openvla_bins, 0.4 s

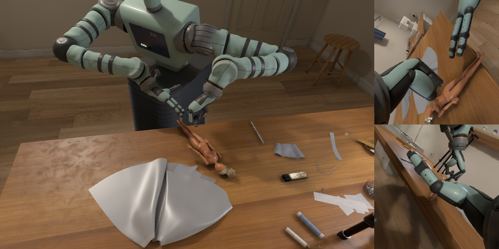R -64 -48 918, 30 78 55, 64 27 -72, 81, tips 101 26 37, 22 119 83, 3 128 86. L 33 -1 810, 4 82 57, 85 -32 41, 0, tips 18 -37 68, 15 -40 105, 5 -37 62. Camera 640, 6 -72 -69

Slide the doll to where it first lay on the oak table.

128 128 128 128 128 128 255 128 128 128 128 128 128 128 128 128 128 129 131 128 129 127 0 127 128 129 127 126 129 128 128 129
